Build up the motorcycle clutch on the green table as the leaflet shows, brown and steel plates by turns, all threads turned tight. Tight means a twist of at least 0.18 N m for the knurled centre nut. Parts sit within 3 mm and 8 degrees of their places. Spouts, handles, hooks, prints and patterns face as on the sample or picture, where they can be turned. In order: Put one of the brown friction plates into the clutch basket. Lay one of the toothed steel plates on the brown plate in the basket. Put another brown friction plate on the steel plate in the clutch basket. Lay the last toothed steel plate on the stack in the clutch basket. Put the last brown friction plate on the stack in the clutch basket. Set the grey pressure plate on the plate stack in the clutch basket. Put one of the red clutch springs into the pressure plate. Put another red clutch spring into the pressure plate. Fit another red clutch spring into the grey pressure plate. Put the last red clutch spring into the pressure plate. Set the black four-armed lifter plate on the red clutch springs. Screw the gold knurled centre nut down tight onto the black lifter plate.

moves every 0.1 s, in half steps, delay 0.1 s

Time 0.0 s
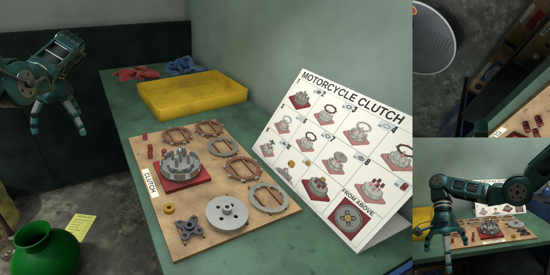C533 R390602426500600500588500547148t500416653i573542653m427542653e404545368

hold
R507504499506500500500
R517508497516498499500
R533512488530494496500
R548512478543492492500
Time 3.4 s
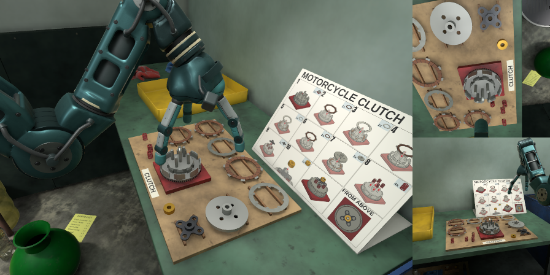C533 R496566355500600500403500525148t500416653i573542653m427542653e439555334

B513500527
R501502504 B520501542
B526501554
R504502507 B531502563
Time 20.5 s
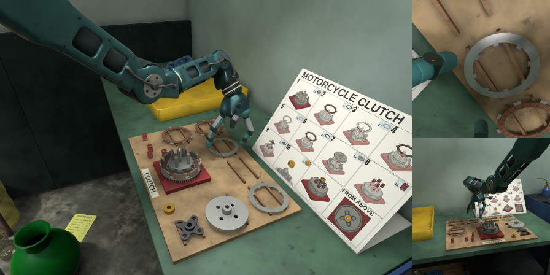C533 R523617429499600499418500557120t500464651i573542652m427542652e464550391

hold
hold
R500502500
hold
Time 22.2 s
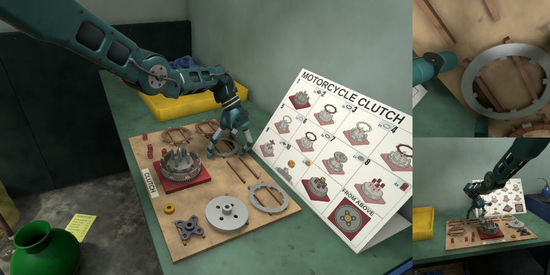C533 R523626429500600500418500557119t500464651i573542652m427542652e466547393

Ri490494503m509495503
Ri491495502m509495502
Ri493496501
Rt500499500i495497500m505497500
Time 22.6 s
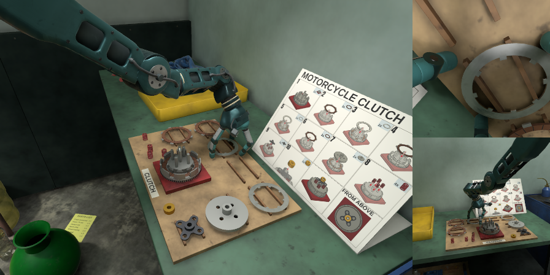C533 R523626429500600500418500557103t500464651i561535655m437536655e466547393

Rt500498501i494497500m506497500
Rt500498501i493496500m508496500
Rt500498501i491495501m510494501
Ri489494501m513492502
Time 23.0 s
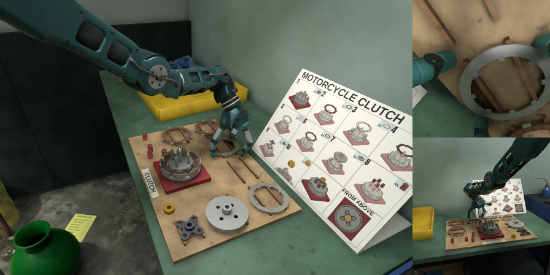C533 R523626429500600500418500557101t500462652i559534654m440535654e466547393

Ri488493501
hold
R500498500
R501490498500502500500
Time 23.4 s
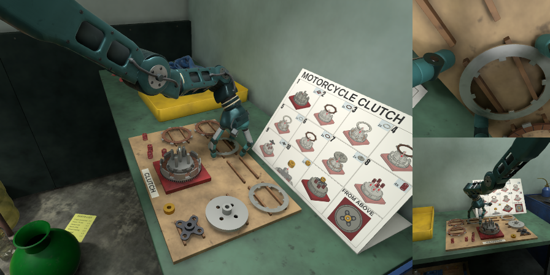C533 R523626429500600500418500557100t500461652i559534654m440534655e466547393

R498476499
R494456495500498500500
R485438487500492500500
R476424476500490500500
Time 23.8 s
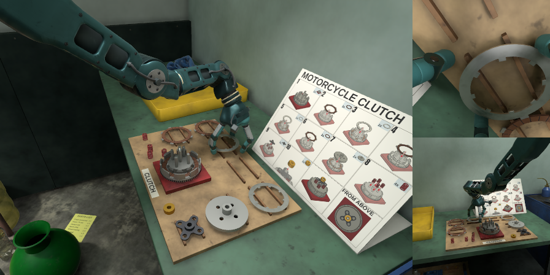C533 R522619429500600500418500557100t500461652i559534654m440534655e462553389

R465418467500488500500
R452426458500486500500
R441440448499486502500
R434462439499486502500
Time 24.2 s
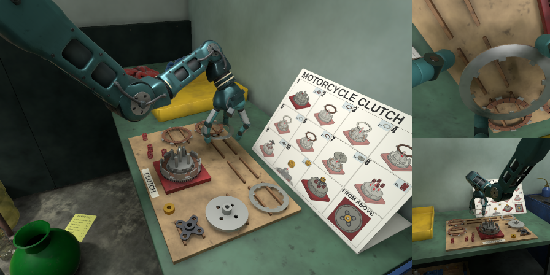C533 R514603421501600500413501549100t500461652i559534654m440534655e454562380

R431478434500486503500
R428490431499488502500
R428498434499488502500
R437514442499488502500
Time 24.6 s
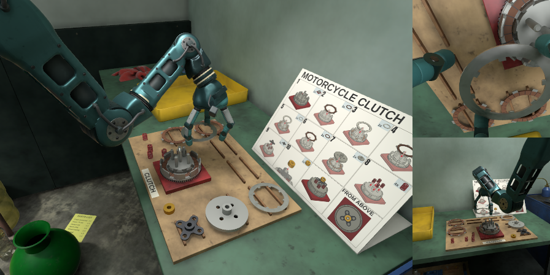C533 R499599407501600500409501541100t500461652i559534654m440534655e442571368

R450526454499490502500
R470530474499494502500
R489528491
R500518500
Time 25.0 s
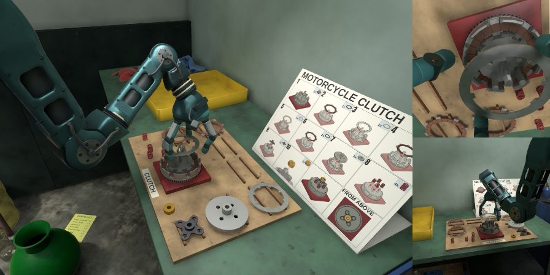C533 R490604399500600500406500535100t500461652i559534654m440534655e434574359

R502506501
hold
hold
R500510500500498500500
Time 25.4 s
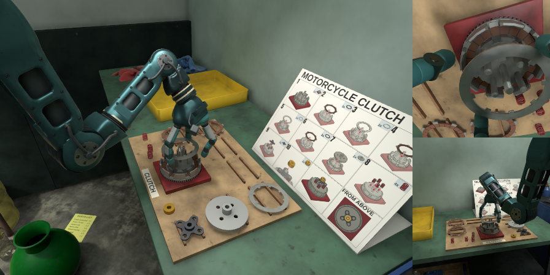C533 R490605399500600500406500535100t500461652i559534654m440534655e434574359

R500520500500496500500
R500532500500496500500
R500538500501496498500
R500532500
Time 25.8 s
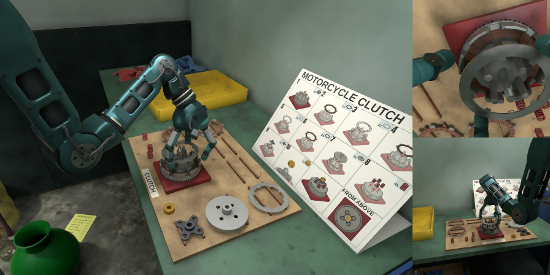C533 R490610399500600500405500532100t500461652i559534654m440534655e432575357

R498522499
R500510500
R500504500
hold
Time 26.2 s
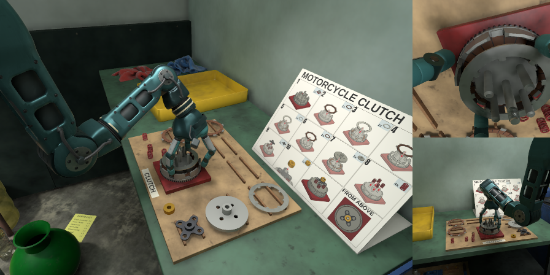C533 R490614399501600500405500532100t500461652i559534654m440534655e431575356

hold
R500500500
R501502498
R501506498
R500508500
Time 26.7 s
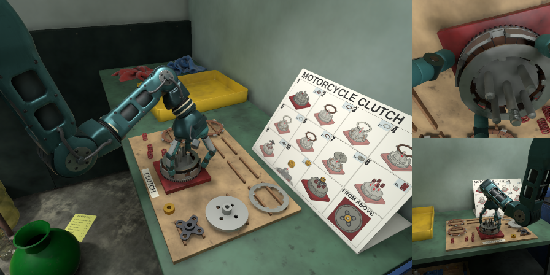C533 R490615399501600500405500532100t500461652i559534654m440534655e431575356

R500510500
R500510500
R500508500
hold
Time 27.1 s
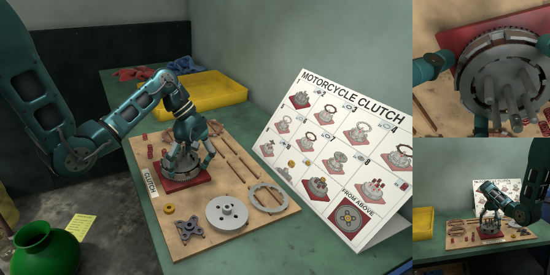C533 R490616399500600500405500532100t500461652i559534654m441534655e431575356

hold
hold
Ri503502500m497502500
Ri500500501m500500501
Ri498499502m502499502
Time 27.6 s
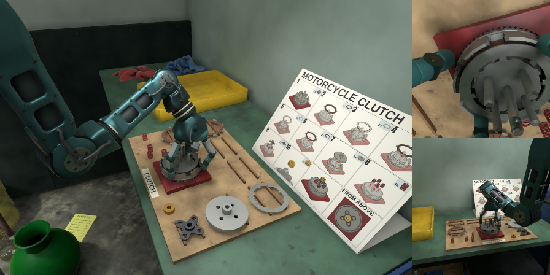C533 R490617399500600500405500532102t500461652i561535654m440535655e431575356

Ri496498502m503498502
Ri496498502m503498502
Ri498499502m501499502
Ri500500501m499501500
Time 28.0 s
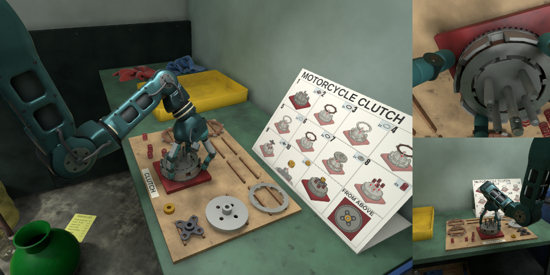C533 R490617399501600501405500532102t500461652i561535656m440535657e431575356

Ri503502500m495503499
Ri507504498m490506497
Ri510506496m487507495
Ri508505497m487508494
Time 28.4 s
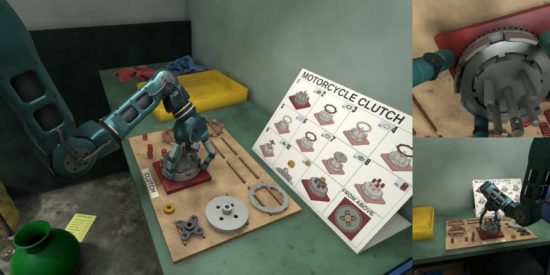C533 R490617399500600500405500532110t500461652i565538655m434538656e431575356

Ri505503499m489507495
R500498500i504502499m495503498
R500486500m500500501
R500468500t500501500m503498502
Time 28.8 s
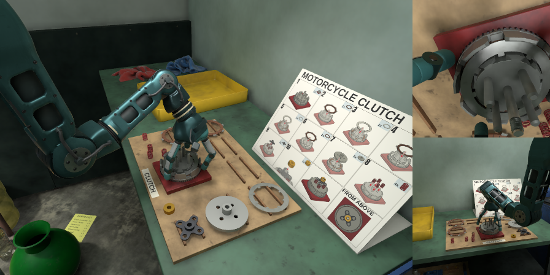C533 R490616399500600500405500532125t500461652i573542653m422545651e431575356

R500444500t500502499m503498501
R503426503
R518434519499508502500t500502499
R535454536499516502500
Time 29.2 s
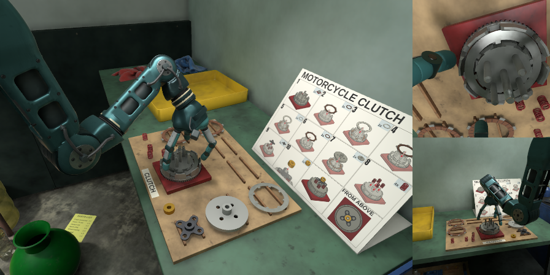C533 R491603400501600500406501534121t500463651i574542653m426543652e436574361

R549478551499524502500
R556496557500528500500
R553518552500524500500
R544536541500514500500
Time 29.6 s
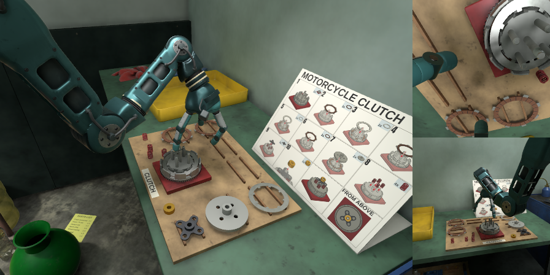C533 R501600410500600500413500549121t500464651i574542653m426543652e447568374

R523554523
R506568511
R494570500503502497500i493496504
R487568497
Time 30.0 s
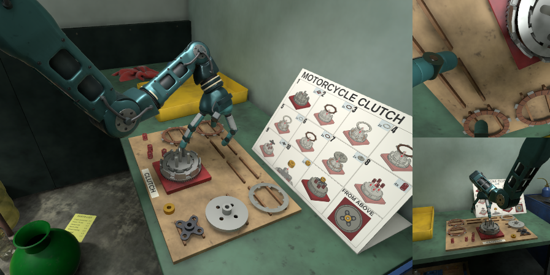C533 R507607415495600498414497551135t500464651i591552642m426543652e452564378

R481558494i486492509
Rt500501500
Rt500502499
Ri487492510
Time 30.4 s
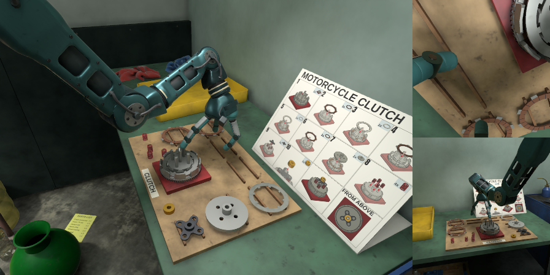C533 R508610415489599495414493551138t500465651i595555638m426543652e454563380

R477540490i490494508
R481542491t500501499
R484540494
R484538494
